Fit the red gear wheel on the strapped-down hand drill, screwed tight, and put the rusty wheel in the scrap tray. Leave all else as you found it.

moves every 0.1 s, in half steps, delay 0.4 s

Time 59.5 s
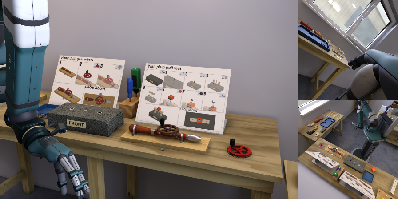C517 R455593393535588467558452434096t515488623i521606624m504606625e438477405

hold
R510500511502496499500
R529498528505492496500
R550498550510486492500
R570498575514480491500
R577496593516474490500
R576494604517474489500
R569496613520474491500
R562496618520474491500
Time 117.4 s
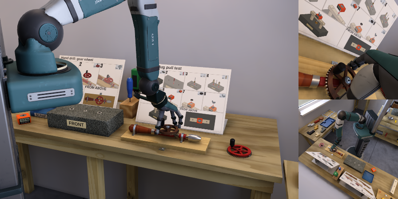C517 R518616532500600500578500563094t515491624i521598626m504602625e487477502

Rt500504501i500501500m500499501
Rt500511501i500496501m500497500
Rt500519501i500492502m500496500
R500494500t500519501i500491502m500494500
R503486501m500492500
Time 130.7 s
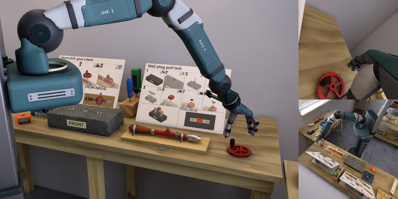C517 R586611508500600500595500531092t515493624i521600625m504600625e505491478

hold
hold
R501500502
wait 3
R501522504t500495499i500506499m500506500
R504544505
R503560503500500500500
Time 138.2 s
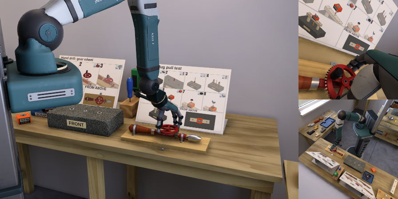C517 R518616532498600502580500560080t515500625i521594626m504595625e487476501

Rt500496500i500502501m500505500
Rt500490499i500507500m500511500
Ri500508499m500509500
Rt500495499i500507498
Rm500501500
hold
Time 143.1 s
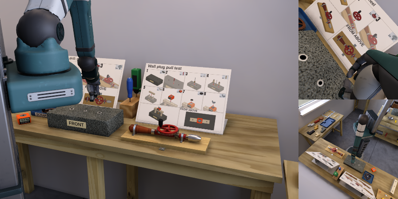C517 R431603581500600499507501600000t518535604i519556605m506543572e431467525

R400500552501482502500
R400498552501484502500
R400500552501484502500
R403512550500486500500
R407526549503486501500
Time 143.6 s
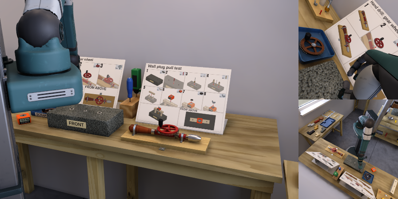C517 R405603596500600499487501599006t518532606i518562607m506543575e417472528

R423548539503490501500
R443564529501492502500
R462560518
R478544510503498501500
R491524503
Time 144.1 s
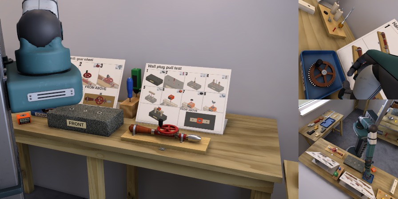C517 R379606610500600499473501596006t518532606i518562607m506543575e405485531

hold
hold
hold
hold
hold
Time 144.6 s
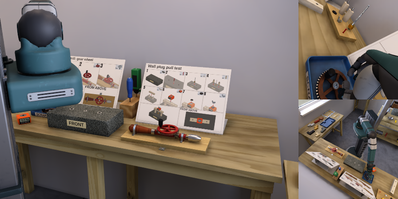C517 R369619615500600500469500595006t518532606i518562607m506543575e400501533

R499500498
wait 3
R501516497
R502532495
R502540495
R501540496
R499532498
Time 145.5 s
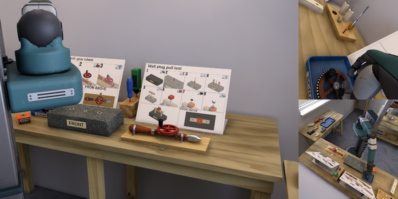C517 R369619615500600500469500595006t518532606i518562607m506543575e400501533

R499520498
R500508500
hold
hold
Rt500505500i501496500
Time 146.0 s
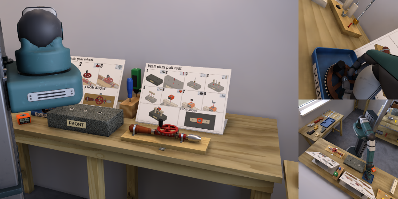C517 R369628614500600500469500595006t518532606i518562607m506543575e400509534

hold
Ri501496500
Rt500500499i500499499
Rt500502498i500497498m500500497
hold
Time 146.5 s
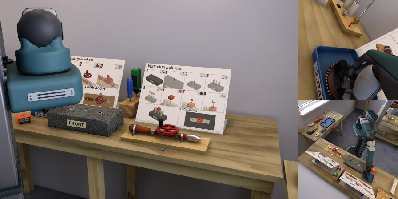C517 R369629614500600500469500595003t518534606i518561607m506543575e400510534

R501498497m500500497
R501492497m500500497
R500484500m500500497
R501480502m500500497
R500470500t500502499i500498500m500500497
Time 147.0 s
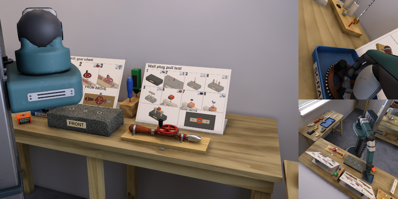C517 R369629614500600500469500595003t517534606i518561607m506543572e400510534

R502450499
R503432497m500500499
R507422495
R518422491499502498500
R537430480497504499500
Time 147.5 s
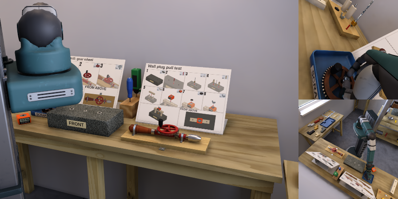C517 R370623614500600500469500595003t517534606i518561608m506544568e400505533

R562448467498508501500t501502499i501497498m500500501
R582474455500512500500t501503499
R592492449500514500500m500501499
R597500450498516501500i500496498m500501498
R599502449497516499500t500504498
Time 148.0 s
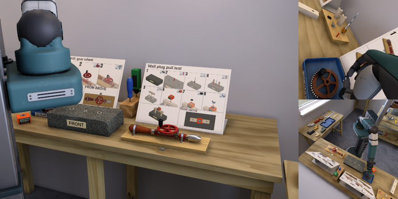C517 R376604611500600500472500596003t517534606i518561608m506544567e403486530

R599502449497516499500m500500498
R599500449499518498500
R600500448500518500500
R599500449500518500500
R599500449499520498500
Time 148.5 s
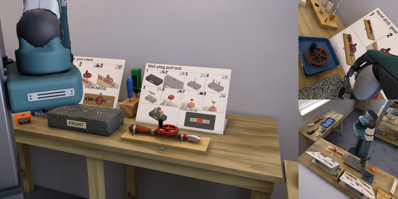C517 R398602598500600500484500599004t518533607i518560607m506544566e414473528

R600502448497520499500
R600500448500522500500
R600500448500524500500
R600500447500524500500
R600500447499524498500
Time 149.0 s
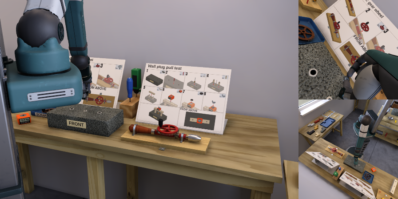C517 R423602584500600501501499600004t518533606i518560607m506544565e427467525

R600500448499524498500
R600502448499526498500
R602502446498526501500
R602502446500528500500
R599502445500528500500
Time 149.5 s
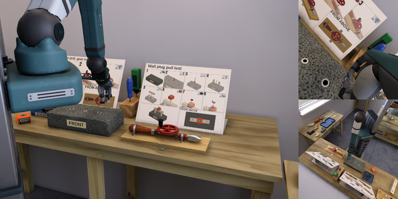C517 R452602568500600501525499597004t518533606i518560607m506544565e442464521

R599504445499526498500
R602504446499526498500
R602504446499528498500
R602504446500528500500
R601504444500526500500
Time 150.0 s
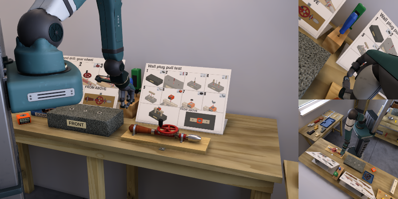C517 R477603554499600501549500587004t518533606i518560607m506544565e459463515

R599504445499526498500
R592510447499524498500
R583518453499520498500
R560528465499514498500
R530534483
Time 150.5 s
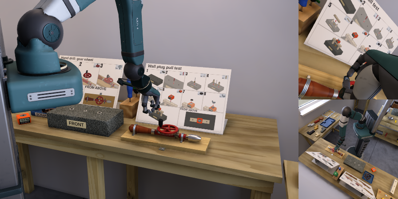C517 R503604539500600501569500572004t518533606i518560607m506544565e474465505

R508530493t501503499i501497499
R501514497500500500500t500502499i500498499m500500501
Rm500500502
hold
Rm500500502
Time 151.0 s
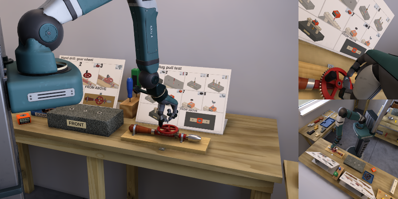C517 R518611531500600500578500562004t518533606i518560608m506544565e485471499

R500504500
R500512500
R500514500
R500512500
R500510500
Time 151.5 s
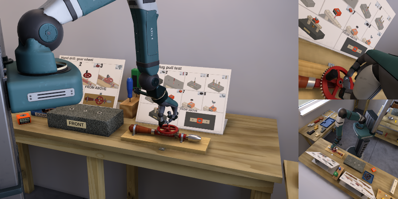C517 R518611531500600500578500562004t517533607i518560608m506544567e486472500

R500510500
hold
R500502500
hold
hold
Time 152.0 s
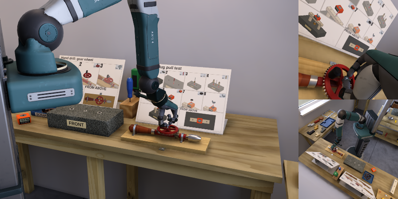C517 R518615531500600500578500562004t517533606i518560608m506544567e487475501

R502494499
R502488499t500503499i500497499
R499484498m500500499
R499484498
R500490500t501503499
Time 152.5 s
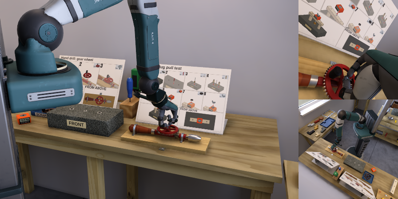C517 R518615531500600500578500562003t517534606i518560607m506544567e487476501

Rm500500499
hold
R500500500
Rm500500499
hold
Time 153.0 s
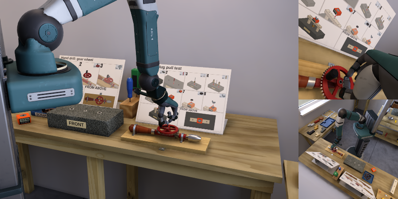C517 R518612531500600500578500562003t517534606i518560607m506544566e486473500

hold
hold
R500500500
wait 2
R500508500
R502514499
R502514499
R502510499
R500510500
R500508500
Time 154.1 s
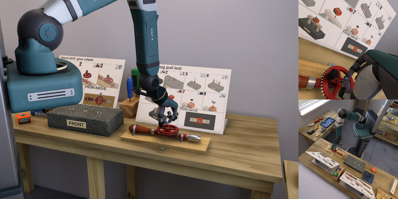C517 R518612531500600500578500562003t518534607i518560607m506544565e486473500

hold
hold
R500500500
hold
hold
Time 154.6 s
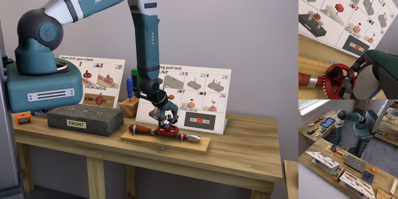C517 R519616531500600500578500562003t518534607i518560607m506544565e487476501

Rt500501500i500499500
Rt500499500i500501500
Rt500496500i500503500
Rt500494501i499506500
Rt499491501i499508500m500499504
Rt499494501m500500506
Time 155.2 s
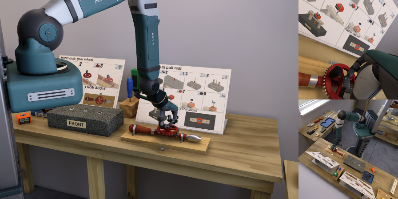C517 R519616531500600500578500562003t518534607i518560608m506544565e487476501

Rt500497499m500500506
R500498500m500500505
R500484500t500500499m500500504
R499470498
R499456498
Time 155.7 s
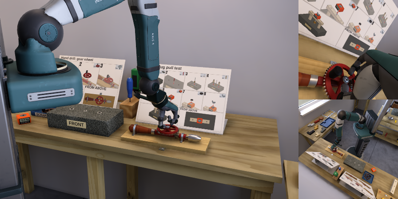C517 R519616531500600500578500562015t517525608i517568608m506544569e487476501

R500450500
R500458500
R500470500
R500484500
hold
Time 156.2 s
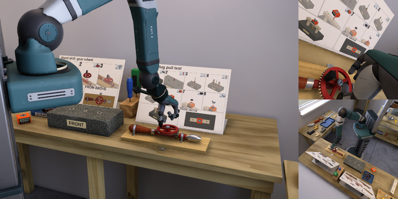C517 R519610531500600500578499562016t517525606i517568608m506544574e485471499

hold
R496478506497494499500
R490454514493486498500
R480432527488476496500
R468418540483464495500
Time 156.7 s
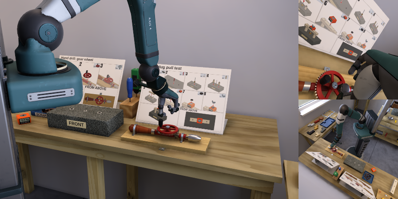C517 R518603531500600500578500562016t517525606i517569608m506544574e482465497

R457416556479452490500
R445424571477440489500
R438434580474434486500
R433442584474430486500
R429444586475428484500
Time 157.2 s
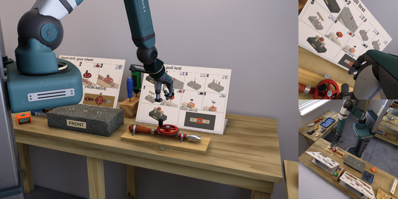C517 R514587537505599490562504578016t517525606i517569608m506544574e473454495

R426444584477428483500
R428446584479428484500
R428446584479428484500
R428446584481430483500
R429446579483432483500
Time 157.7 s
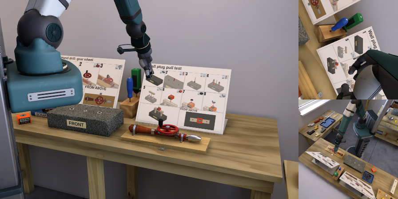C517 R498570558530593479506521598016t517525606i517569608m506544574e456444496

R433448573484434485500
R441454566486442486500
R455466551490456489500
R470478534494470494500
R485488516497486497500
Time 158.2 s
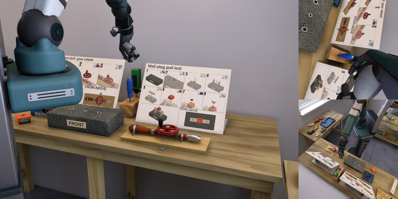C517 R481554580556583491451542576016t517525606i517569608m506544574e445443500

hold
R498500501
hold
Ri503494503m499495501
Ri503493503m499499506
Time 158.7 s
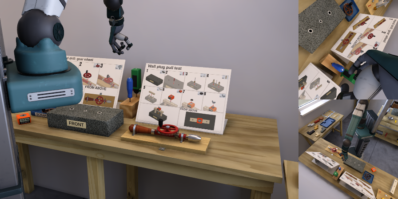C517 R473547591562578503434551555016t517525606i517569608m506544574e441445503

Ri503498503m499503510
Ri501502504m499504510
Ri501514504m500505510
Ri501514504m500506510
Ri502515503m500507510
Ri502515502m499508509
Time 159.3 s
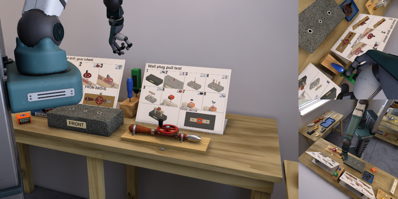C517 R473547591562578503434551555013t517525606i520564611m505543582e441445504

Ri501515501m500509509
Ri501516500m500509508
Ri501516498m500510508
Ri501516497m500511507
Ri501516496m500512507
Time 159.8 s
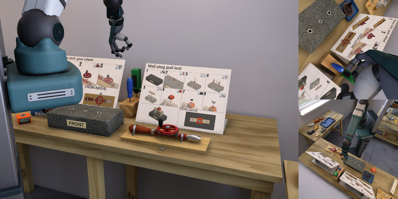C517 R473547591562578503434551556029t517525606i522585617m505553597e441445503

Ri501515495m500512506
Ri501515494m500513505 B508500501
Ri501513494m500514504 B522500501
Ri501510496m500514503 B537500500
Ri501507497m500515502 B548500499
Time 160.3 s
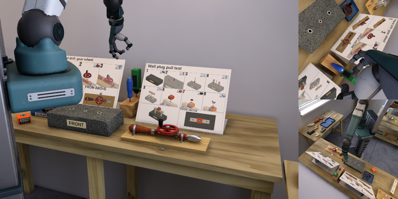C517 R473547591562578503434551556050t517525607i524611614m505569609e441445503

Ri500506498m500515501 B555500500
Ri500505498m500515500 B556500500
Ri500505498m500516499 B554500500
Ri501505497m500515498 B546500500
Ri501505497m500512499 B535500500
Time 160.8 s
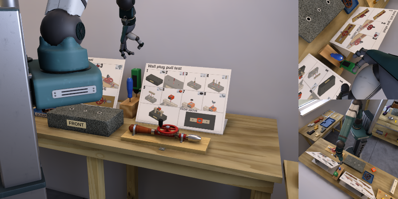C517 R489547598562578503434551555069t517525606i525628607m505591615e454445510

Ri501505497m500509500 B520500500
Ri500504497m500507500
Ri500504497m500506500
Ri500504496m500506500
Ri500504497m500505500
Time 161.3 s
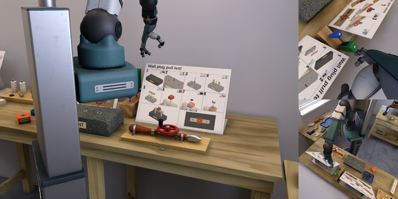C517 R510548608562578503434550555084t517525606i526635603m505612614e477445521

Rm500505500
Ri500501499m500505500
Rm500505500
Rm500505499
Rm500505499
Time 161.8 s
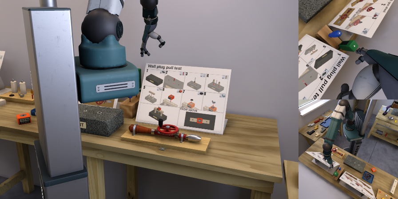C517 R511547609562578503434551555092t517525606i526643598m505622614e479445522

Rm500505499
R502498506497494499500m500505499
R509498518490484497500m500505499
R514498533483470494500m500505498
R520500550478456491500m500505498
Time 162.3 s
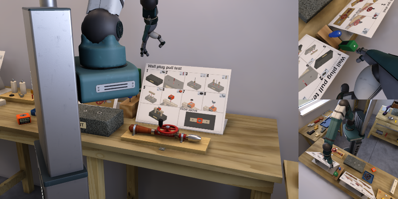C517 R511547609562578503434551555096t517525606i526643597m505630614e479445522

R520502561474448493500m500505498
R518508566473444495500m500505498
R515516569473442497500m500505498
R510530569476442498500m500505497
R505550554481452501500m500505496
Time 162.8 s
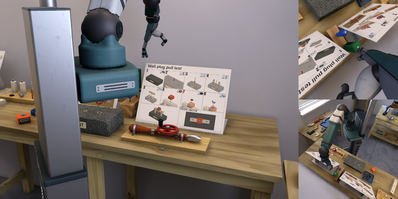C517 R514547618565576509425560529096t517525606i526644597m505640611e481451529

R501572527490474502500m500505496
R498584507m500505496
R496584495502498499500
R497582492m500503498
R499576492
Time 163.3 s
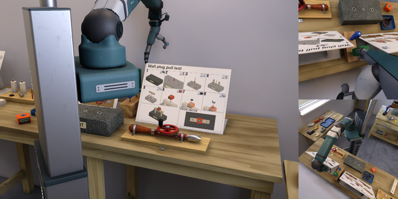C517 R517554634558578521424562479096t517525606i526644597m505647607e484480547

R498574490
R498564490
R498554490m500500499
R499546492
R500534494m500500499
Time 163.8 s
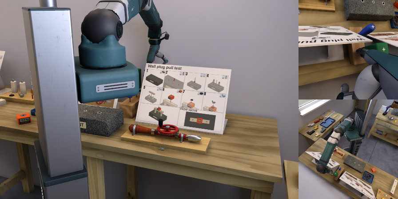C517 R516578633557579523425562476096t517525606i526644597m505654602e485490550

R501514497
hold
hold
hold
hold
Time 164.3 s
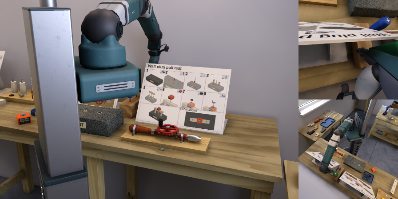C517 R516591631558579523425562476096t517525606i526644597m505653602e486495552

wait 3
R493506498
R487510498500498500500
R484508502
R483502506500496500500
R482500509m499500500
R484500508500498500500m497502499
R488500507500498500500m494502499
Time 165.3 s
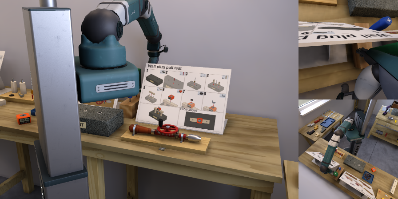C517 R514592631557579523425562475096t517525606i526644597m505653602e485495552

R498498501500500500500m494502498
R516494492500504500500m496501498
R529486487500506500500m497505493
R525462493500506500500m501505493
R514436503m503505494
